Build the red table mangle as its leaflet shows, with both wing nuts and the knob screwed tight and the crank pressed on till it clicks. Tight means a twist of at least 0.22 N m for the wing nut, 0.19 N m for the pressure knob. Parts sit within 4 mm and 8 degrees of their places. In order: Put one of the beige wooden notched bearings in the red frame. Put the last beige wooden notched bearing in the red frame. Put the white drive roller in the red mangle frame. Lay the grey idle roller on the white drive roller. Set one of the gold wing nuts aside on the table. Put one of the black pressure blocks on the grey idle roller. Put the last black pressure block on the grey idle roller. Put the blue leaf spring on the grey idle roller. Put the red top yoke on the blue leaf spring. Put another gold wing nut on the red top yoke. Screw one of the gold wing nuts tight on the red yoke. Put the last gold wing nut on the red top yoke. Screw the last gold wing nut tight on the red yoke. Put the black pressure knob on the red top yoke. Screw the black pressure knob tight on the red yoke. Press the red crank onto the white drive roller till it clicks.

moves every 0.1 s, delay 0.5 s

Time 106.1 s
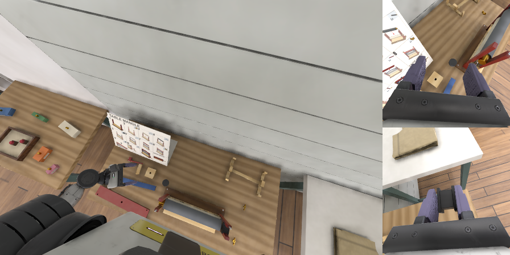C568 R601688160576553462456500410031e568614113 L434674260580558515519500402070e372614181

B492555446
B489560442
B485563440
B481566437
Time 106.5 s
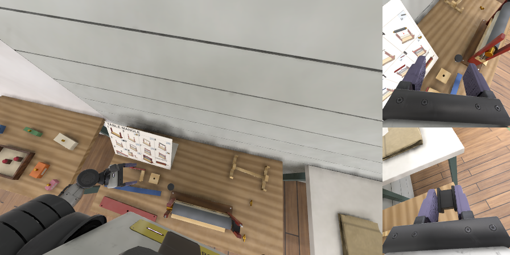C568 R601688160576553462456500410031e571614114 L434674260580557515519500402070e374614180

B477567434
B474569432
B470569432
B466567431
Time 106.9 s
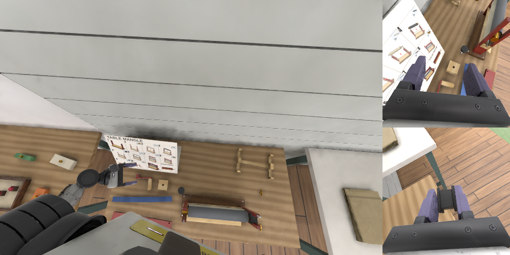C568 R601688160576553462456500410031e572614115 L434674260580557515519500402070e375614180

L499500499 B463565431
B461562432
B458559434
B457554435
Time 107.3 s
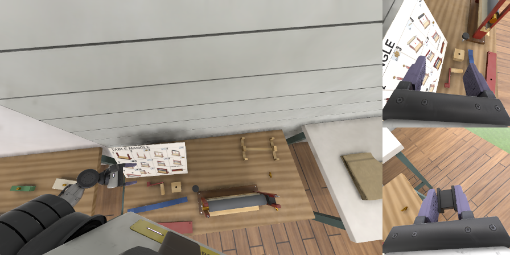C568 R601688160576553462456500410031e573613115 L434674260580558515519500402070e376614180

B457549438
B458544441
B459540445
B461534449
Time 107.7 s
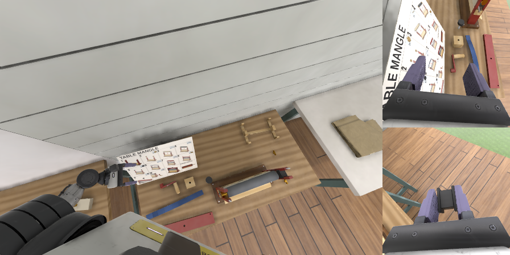C568 R601688161576553462456500410031e573613116 L434674260580558515519500402070e375614181

B464529453
B468525459
B472520465
B476515470
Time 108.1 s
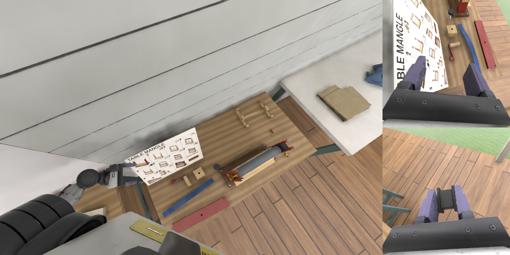C568 R601688160576553462456500410031e571613116 L434674260580558515519500402070e374614182

B481512476
B486509482
B490505489
B496502495
